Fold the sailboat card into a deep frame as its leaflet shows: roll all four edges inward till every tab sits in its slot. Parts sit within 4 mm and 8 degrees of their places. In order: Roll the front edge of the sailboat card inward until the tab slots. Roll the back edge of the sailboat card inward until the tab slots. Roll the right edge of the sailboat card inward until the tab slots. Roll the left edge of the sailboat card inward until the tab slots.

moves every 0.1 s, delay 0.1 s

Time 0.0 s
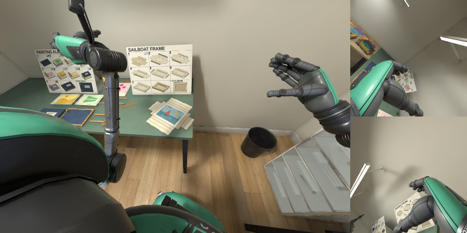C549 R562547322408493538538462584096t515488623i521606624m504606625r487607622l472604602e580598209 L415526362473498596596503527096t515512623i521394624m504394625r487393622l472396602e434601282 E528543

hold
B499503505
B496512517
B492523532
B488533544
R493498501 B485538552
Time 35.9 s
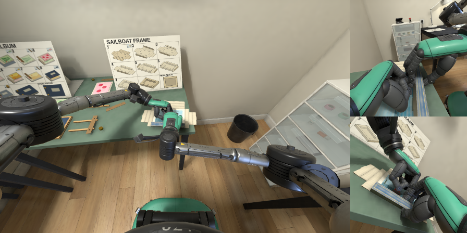C551 R491617334504590543508457590019t514526625i521559624m504561625r488561621l472558609e572585274 L489619339535581452407526475000t521456580i517451625m506456574r490460566l477461559e414555291 E501541

R501501503 L500501494i500501500
L500500494i500502499
R501501504 L501500494i501507497
R502501504500501500500
R503502505498501500500 L501500497i501505498
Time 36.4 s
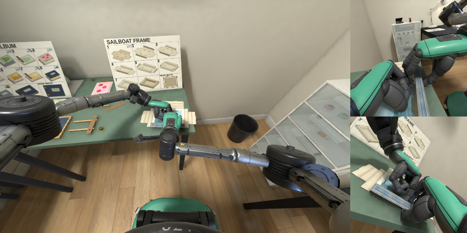C551 R490617334503590543508457590019t513524626i521556623m504561625r488561621l472558609e571585274 L489619338535581452407525475000t521456580i517452624m506456574r490460566l477461559e413555291 E501541

R503502505 L500500499
R503502504 L500500502
R503502503501501499500 L500499505
R503502502502501499500 L501499507
R502500500503501500500 L501499508i501504498
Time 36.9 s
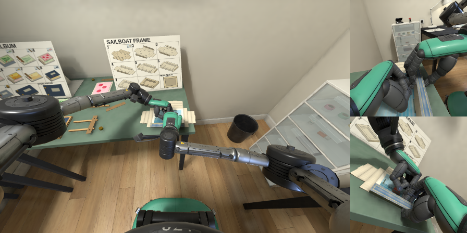C551 R491618334503590543508457590019t514526625i521560624m504561625r488561621l472558609e571585274 L489619340535580452407525475000t521456580i518454624m506456574r490460566l477461559e415555292 E501541

R501498497504501500500 L501499510
R500495496506500499500i500501500r500501500 L501499510i499500500
R499493495506500499500e500498501 L501499509i499496501
R499492494507500500500e500498502 L499497507503499500500
R499491494507500500500 L497494506506498499500i500499501
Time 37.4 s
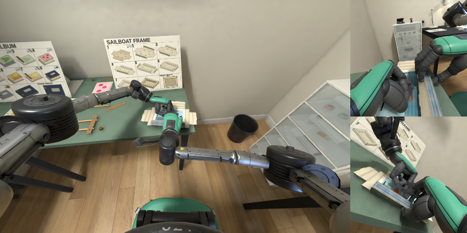C551 R491616333505586551508449586020t515527625i521563625m504563626r487562621l472558609e572585273 L489619345535580452407526475000t521456580i518455624m506456574r490460566l477461559e422556293 E501541

R500490495508500499500 L494492504511496499500i500498501
R499489495508500499500 L493489502515495499500
R499492496506501499500 L494490500511496499500i499498501
L498495500505498500500
R501500500 L500499500501500500500
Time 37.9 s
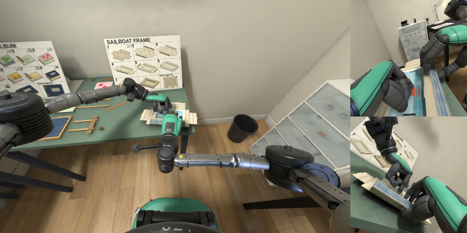C551 R491611331506579561507438578021t515527625i521564625m504563626r487562621l472558609e572585274 L487614348539587470409532474000t521456580i517453624m506456574r490460566l477461559e410552290 E501541

Rt501506499 Li500499500
hold
hold
Rt500505499
R500499499 Li500498501
R500499498 L500500499
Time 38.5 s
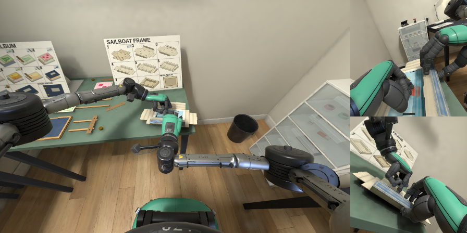C551 R491611331506579561508438578021t515528625i521564625m504563626r487562621l472558609e571585274 L487614347539587470409532475000t521456580i518454624m506456574r490460566l477461559e409552290 E501541

hold
hold
L499500500501500500500
R500506498501500500500 L494501500505498497500
R501512497502500500500 L489502500510496493500
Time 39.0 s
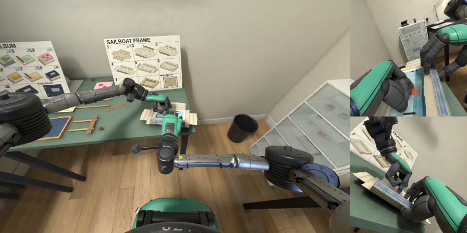C551 R491611330506579561508439579021t515528625i521564625m504563626r487562621l472558609e571585273 L487614347539587471409532475000t521456580i518452625m506456574r490460566l477461559e409552290 E501541

R501513497504501500500 L487503500511495492500
R500512496505501500500 L488503500511496492500
R500509496506500500500 L491504500509497494500
R501506496508500499500 L493505500507498495500
R500503496510500499500e496501500 L495505501506499496500
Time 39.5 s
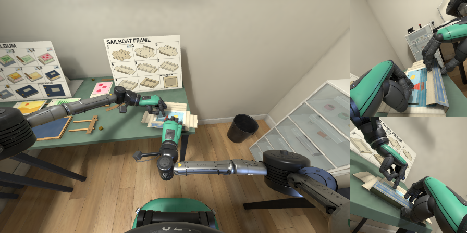C551 R491617329507574567508433573021t515528625i521564625m504563626r487562621l472558609e571587271 L481616348551586490415547476000t521456580i518452625m506456574r490460566l477461559e399557282 E501541

R499502495511500499500e495501500 L496505500504499497500
R499502496513500499500e494502499 L498506500
R500502496514501499500 L499507500
R500501497509500499500 L500507500
L501508500
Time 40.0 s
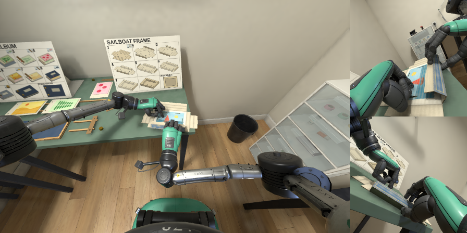C551 R491617327509557582506418556021t515528625i521564625m503564626r487562621l472558609e568589270 L479619349554584496418552477000t521456580i518452625m506456574r490460566l477461559e399560280 E501541

Rt499505499m501496499 L501509499
Ri500498500 L500513499i499500500
hold
Rt500505499 L501513499
L501513500
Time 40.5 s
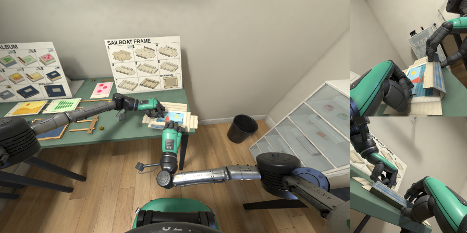C550 R491617328509554583506416554020t515528625i521563626m504563626r487562621l472558609e568589271 L479620350555583497418553478000t521456580i517451625m506456574r490460566l477461559e400562281 E501541

hold
Rt501504499
Ri500499500
R500501503
R501502504m500497499 Li500502499
hold
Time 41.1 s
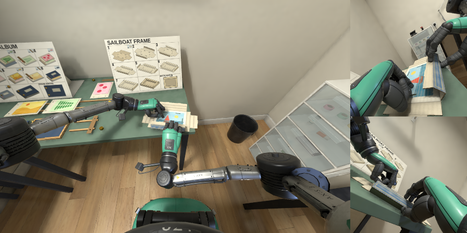C550 R491617328509555583505416554020t515529625i521564626m504563626r487562621l472558609e568589271 L479620350556583497419554478000t521456580i517451625m506456574r490460566l477461559e400562281 E501541

hold
Li500501500
Li499500500
R501501504499502500500 Li500501500
R501500506498503501500 Li500503499
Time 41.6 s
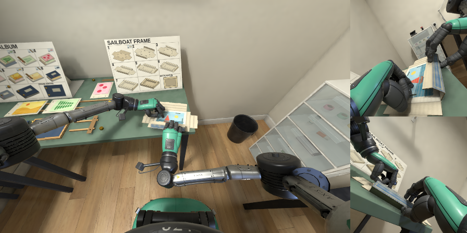C550 R491617328509555583505416554020t515529625i521564626m504564626r487562621l472558609e568589271 L479620350556583497419554478000t521456580i517451625m506456574r490460566l477461559e400562281 E501541

R502500507496502501500
R502500507495501500500
R502500508495501500500 Li500503499
R502500508495501501500 Li500503499
R502500509494500501500
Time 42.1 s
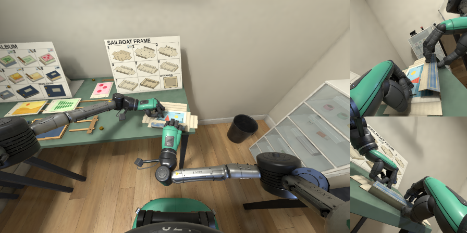C550 R492617329511560579508420560017t516530625i521563626m504562626r487562621l472558609e568589271 L479620350556583497419554478000t521456580i517452625m506456574r490460566l477461559e400562281 E501541

R502500509492500501500t499502500
R502499509491500501500
R501500509492500501500 Li500504499
R501500508495500501500
hold
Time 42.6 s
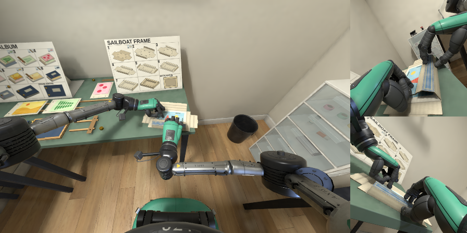C550 R492617332510571570510429570017t515529625i521563626m504561626r487562621l472558609e569588272 L479620350556583497419554478000t521456580i517451625m506456574r490460566l477461559e400562281 E501541

hold
hold
R502502505493500500500e502496504 Li501505498
R502502505487500501500
R502501505485499502500
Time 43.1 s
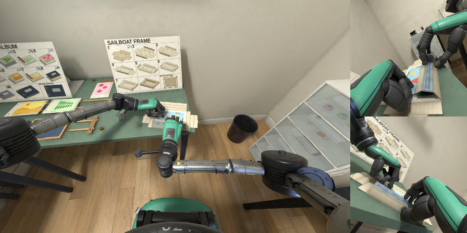C550 R492617332509575566510433574017t515530625i521563626m504561626r487562621l472558609e570587273 L479620350556583497419554478000t521456580i517451625m506456574r490460566l477461559e400562281 E501541

R502501504486499502500
R502501504488499501500 Li500504499
R501502503490500501500
R501501502493500501500 Li500505498
R501501502495500501500 Li501506498
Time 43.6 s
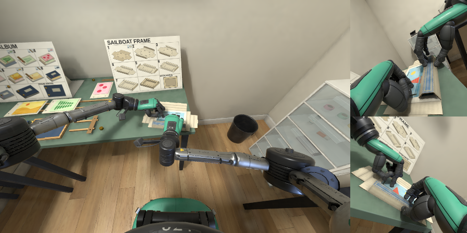C550 R492617332506588547511453588016t515531625i521563626m504562626r487562621l472558609e572586273 L479620350556583497419554478000t521456580i517451625m506456574r490460566l477461559e400562281 E501541

L500508499
R500502502499500500500 L499503499i501506498
R500501501 L499498500i501507498
L500494499499500501500
L502494498496501502500e501490505
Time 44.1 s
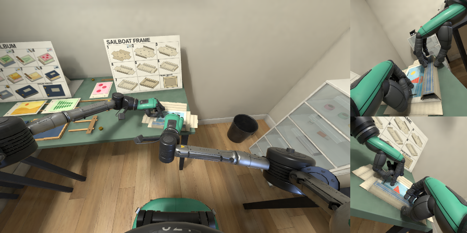C551 R492617331505590543511457590016t515531625i521563626m504561626r487562621l472558609e572586272 L479620349555584496418553477000t521456580i517454624m506456574r490460566l477461559e399560280 E501541

R500500500499500500500 L506497498492503503500i500499500
L513499497486505505500i500498501
L520501494481507508500i499496502
L525502493476509510500
L526502492475511511500i499498501
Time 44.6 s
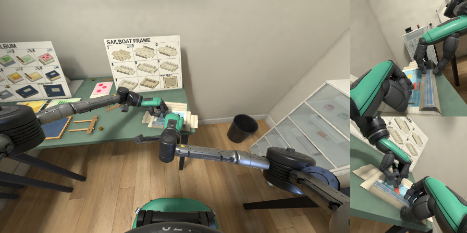C551 R492617331505591542511458590016t515531625i521563626m504562626r487562621l472558609e572586272 L484618346547585476413541474000t521456580i518454624m506456574r490460566l477461559e406556287 E501541

L517500495483508508500
hold
R500501500
hold
hold
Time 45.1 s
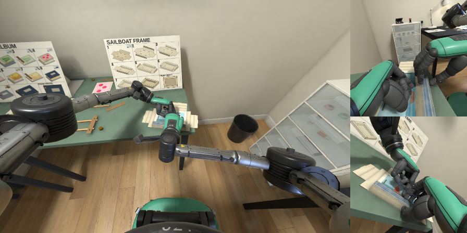C551 R492617332505591542511458590016t515531625i521563626m504562626r487562621l472558609e572586272 L491619343534580451406525476000t521456580i517452625m506456574r490460566l477461559e422556294 E501541

hold
L501501500
L501501500
hold
hold
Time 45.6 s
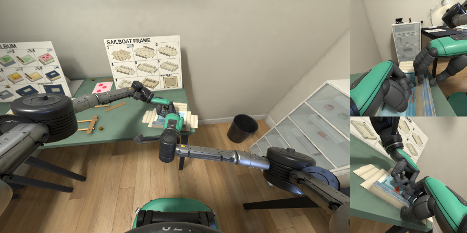C551 R492617332505591542511458590016t515531625i521563626m504562626r487562621l472558609e572586272 L491619343534580451406525476000t521456580i517452625m506456574r490460566l477461559e422556294 E501541

R500500500501500500500 L500500496
R501500499501501500500 L500501493
R501500499501501500500 L500501492
L500500492
R501501500 L500500493i500501500
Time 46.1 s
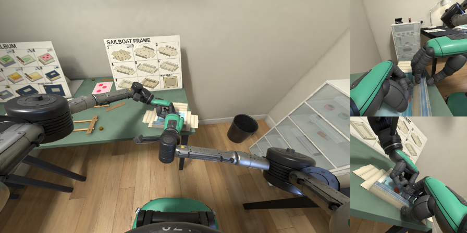C551 R493617331505590543512457589015t515531625i521563626m504561626r487562621l472558609e572586272 L491619341534580451406526476000t521456580i517452625m506456574r490460566l477461559e419556293 E501541

L500500494
L500501495
R500501501499500500500 L500501495
L499501495
R501501502499500500500 L499501495
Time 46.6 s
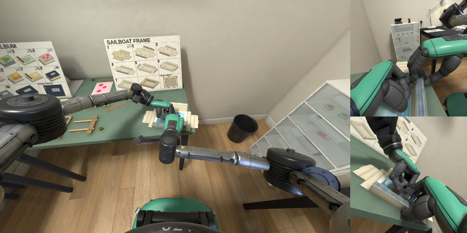C551 R493617331505590543512457589016t515530625i521563626m504559625r487562621l472558609e572586272 L491619339535580451406526476000t521456580i517452625m506456574r490460566l477461559e416555292 E501541

Li500502499
hold
hold
Li500501500
R501502503501500500500
R501502503502500500500 L500502496i500501500
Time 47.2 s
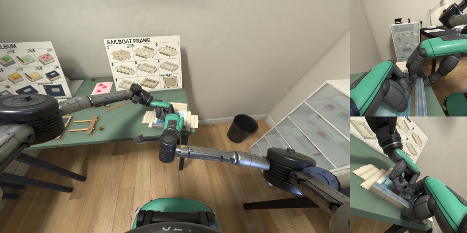C551 R493617331505591542512458590016t515529625i521562626m504558624r487562621l472558609e572586272 L491619338535580451407526475000t521456580i517451625m506456574r490460566l477461559e415555292 E501541

Re501497502 L501502494i501503499
L501502492
L501502491i501505498
L501503491
R501502504 L502503490
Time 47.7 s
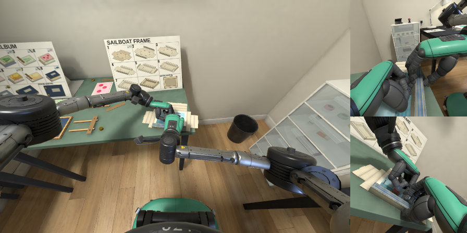C551 R493617331505590543512457589016t515527625i521560625m504556623r487562621l472558609e572585273 L490619337535580452407526475000t521456580i517450625m506456574r490460566l477461559e413554291 E501541

L502503490
R501503505 Li501506498
R501503505500500500500 Li501506498
R501503505498500500500 L502503495
hold
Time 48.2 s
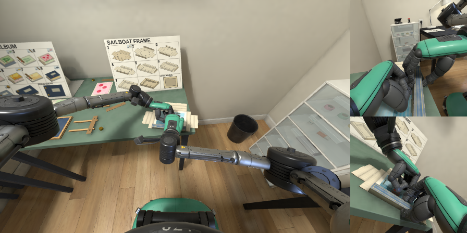C551 R493618331505590543511457589018t514525626i521556624m504560625r487562621l472558609e572585273 L490619336535580452407526475000t521456580i517450625m506456574r490460566l477461559e412554291 E501541

L501503495i501507498
hold
hold
hold
Li501506498
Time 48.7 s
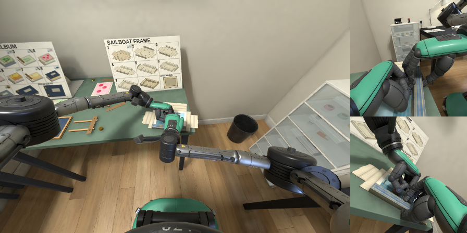C551 R492618331505591541511458590018t514525626i521555623m504560625r487562621l472558609e572585273 L491619336535580451407526475000t521456580i517452625m506456574r490460566l477461559e413554291 E501541

R502502504503500499500
R502501502508500499500 L501503495
R502500501512500498500 L501504496
R501498501513500498500 Li501506498
R501497501512500499500
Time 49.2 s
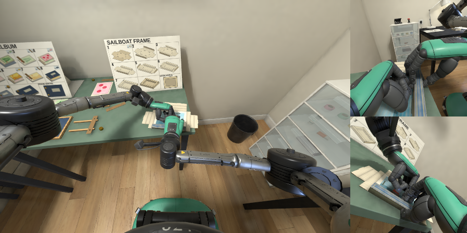C551 R493617331506585552509448585019t515524626i521557624m504560625r487562621l472558609e572586272 L491619336535580451407526475000t521456580i517453624m506456574r490460566l477461559e413555291 E501541

R501497502510500500500m500502500l500504500
R501498503508500500500t500509498i500505501l500506500 L500505496500500500500
R501498503506501499500t500511498i500505501l500506500 L500505497
R501498504505501499500t501513497i500505501 Li501504498
Rt501515497i500505501 L500504497
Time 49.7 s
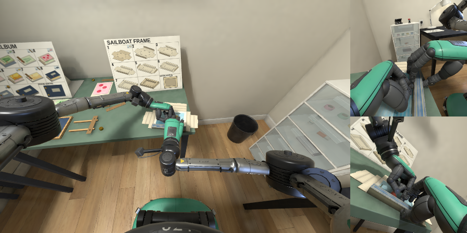C551 R493617331507578563509437577023t515523626i521560625m504562625r487562621l472564609e572587271 L491620336536580452407526475000t521456580i517453624m506456574r490460566l477461559e413555291 E501541

R501498505503500500500t501516496i500505501 L500504497
Rt501517496e500497504
Rt501518496i500505501
Rt501518495 Li500503499
Rt501519495
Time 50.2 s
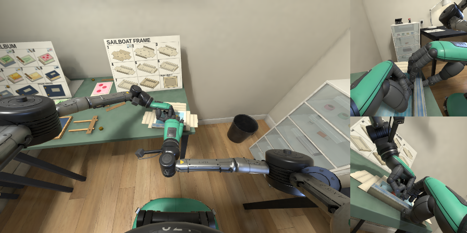C551 R493617331507576564508435576021t514526625i521562625m504562625r487562621l472564609e572586271 L491619337536580452407526475000t521456580i518454624m506456574r490460566l477461559e413555291 E501541

R502496504t502520495 Li500502499
R501496502500500500500t502520495 L500505495
R500496500499499500500t502521494i500503501 L500506495
R500496500499499501500i500502501 L500506496i501503499
R500495500499499501500t502519494i500501501 L499507496i501503499
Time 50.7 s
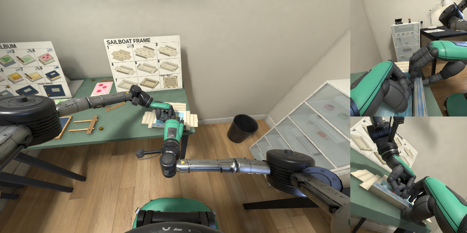C551 R493617330506577563507437577018t515531624i521565626m504562625r487562621l472564609e573586271 L491620337536580452407526475000t521456580i517454624m506456574r490460566l477461559e413555291 E501541

Ri500497500 L500507496
L500507496i500501499
Ri500497499 L500508496
hold
Li499498501
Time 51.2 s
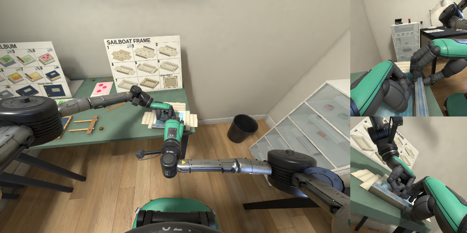C551 R493617329506578562507438578015t515532624i521562626m504562625r487562621l472564609e573586271 L491620337536580452407527475000t521456580i518455623m506456574r490460566l477461559e414555291 E501541

Rt502516495 L499508497i499497501
Li500499500
hold
L500508497500500501500i500499500
R501496505t502515496 Li500500499
R501496506500500500500
R501496507 L499507497
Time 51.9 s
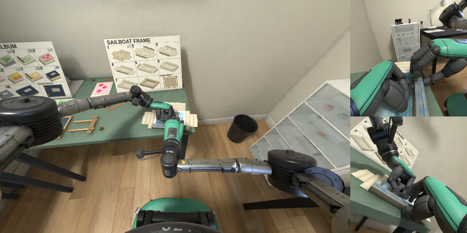C551 R493617329506578562507438578015t515532624i521562625m504562625r487562621l472564609e573586271 L491620337536580452407527475000t521456580i518455624m506456574r490460566l477461559e414555291 E501541

R501496508 L499507497i500499500
R501497508501499501500t502515495 L499507497500501501500i499498500
R501497508 Li499498500
R501497508500500500500 L499506496i499497500
R500498508500500500500t502516495 Li499497500
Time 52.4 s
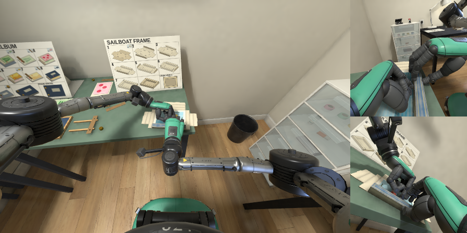C551 R493616331504579561506439579016t515531625i521562625m504562625r487562621l472564609e574586272 L491620338536580453407527475000t521456580i517453624m506456574r490460566l477461559e414555291 E501541

Li499496501
Li499495501
Rt503517495 Li499495501
Li499495501
R501497506t504517495 Li499495501
R501497507 Li499495501
R501497507 L502506494i499495501
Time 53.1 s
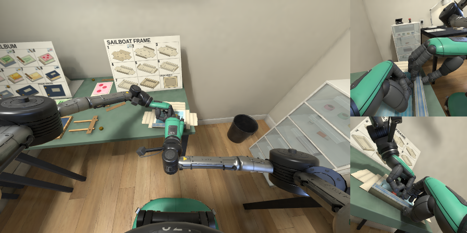C551 R493617331504580560506440579016t514531624i521562625m504562625r487562621l472564609e574586272 L490620338536581453407527475000t521456580i517451625m506456574r490460566l477461559e414555291 E501541

R501497508 L502506493i499495501
R500497508t505518495
R500497509 L502506492i499495501
R500497509t506519494
R501497509
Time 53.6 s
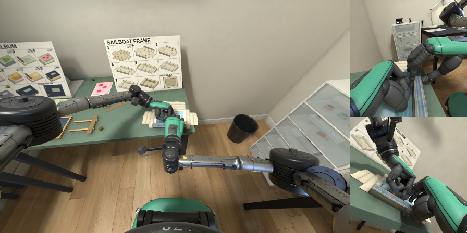C551 R493616332504580560506440580018t513529625i521562625m504562625r487562621l472564609e574585272 L490620338536581453407526474000t521456580i517449625m506456574r490460566l477461559e413555291 E501541

R501497510t507521494 L503506491
hold
Rt508523493 Li499497500
R500498508t508524493 Li499498500
hold
R500498507t509525493 L503506492
R500498505500499500500t509526492 L503507493499501500500
R500498503498498501500t509526492 L503508495i499499500
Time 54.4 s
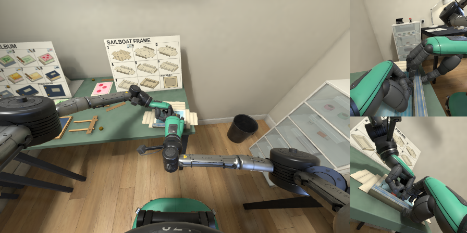C551 R493616332504580560505440580019t513528625i521562625m504562625r487562621l472564609e574585272 L490620338536581454407526474000t521456580i516448626m506456574r490460566l477461559e413555291 E501541

R500498502498498501500 L502508496
R500498501499499501500t508523492 L502509497i499497500
R499498501499499501500 L501509497500501501500
R498498502499499501500t506519493 Li499495501
R498499503499500500500t505516494 L500509497i499494501
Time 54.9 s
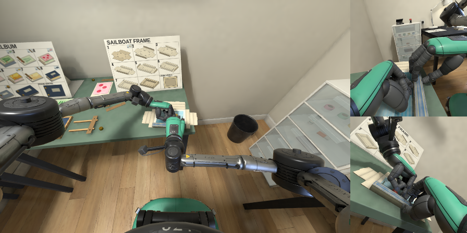C551 R493617331503583556503444583010t517537624i521562625m504562625r487562621l472564609e576585272 L491620339537581453407527474000t521456580i517452625m506456574r490460566l477461559e414556292 E501541

R498500503499500500500t504514494 Li499494501
R499502503t503513495e499498503 L500508497i499493501
R499503503t503511496 L500507497
Rt502510496m500498500 L500505497i498492501
R499503504499500501500t502508497m500497500 L501503498
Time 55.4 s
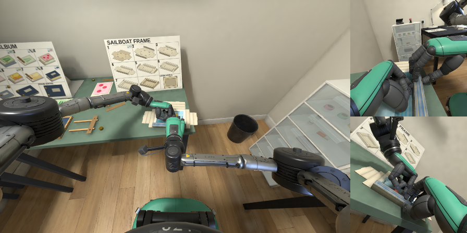C550 R493618331503584555503445583009t518539623i521562625m504564625r487562621l472564609e576584272 L491620339536581454407527474000t521456580i517451625m506456574r490460566l477461559e414556292 E501541

Rt501507498 L501501498
Rt501506498 L501499499
R499503503t501505498m500497501 L501499500i498492501
Rt501504499m500496501 L501500501i499494501
Rt500503499 L501500502
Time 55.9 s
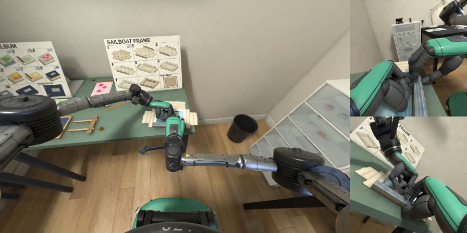C551 R493617331502584555503445584010t517537623i521562625m504563625r487562621l472564609e576584272 L490619339536581454407526474000t521456580i517449626m506456574r490460566l477461559e414555291 E501541

Rt500502499 L501500503
Rt500502499 L501500504i499496500
Rt499501500 L500500505i500501500
Rt499500500 L500500503i500503499
Rt499499500 Li501503499
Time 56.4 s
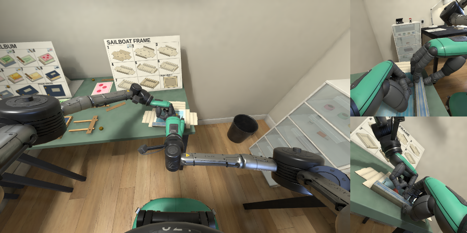C551 R493617331502583555504445583011t517536623i521562625m504562626r487562621l472564609e576584272 L491619340535581453407526475000t521456580i517449626m506456574r490460566l477461559e416555292 E501541

Rt499499500m500497499
Rt498499500 Li500501500
Rt498498500 Li500501500
Rt499498501
Rt500498501m501498500 L499500501
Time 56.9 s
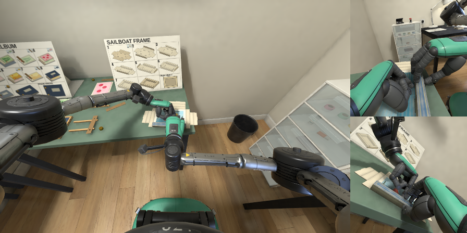C551 R493617331502583555504445583013t515533624i521562625m504562625r487562621l472564609e576584272 L491619340536581453407526475000t521456580i517452625m506456574r490460566l477461559e416555292 E501541

hold
hold
hold
L500502500
L500504500
L500506500499501500500
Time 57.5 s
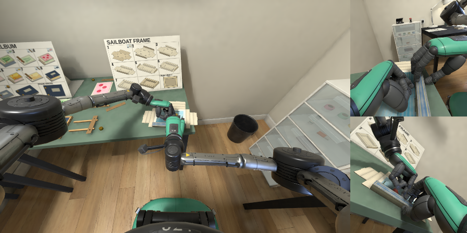C551 R493617331502583555504445583015t515532625i521562625m504562625r487562621l472564609e576584272 L491620340536581453407526475000t521456580i517453624m506456574r490460566l477461559e416555292 E501541

L500510499i500499500
L500513499
L499515498i499498501
R499504502m500498500 L498515497i499498501
R499503503 L498516497500500502500
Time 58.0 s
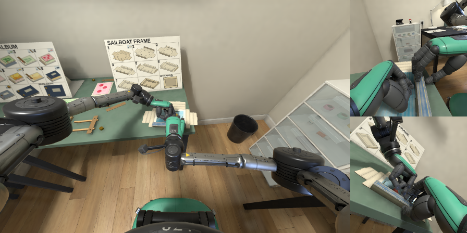C550 R493618332502583555504445583015t515532625i521562625m504563625r487562621l472564609e576584273 L491620341537580453407528475000t521456580i518454624m506456574r490460566l477461559e418557293 E501541

R499503504498500500500 Li499497501
R499503506497500500500 L499517496
R500502507497500500500
R500502508497501501500m500500501 L498517495i498496501
R500501509497501501500
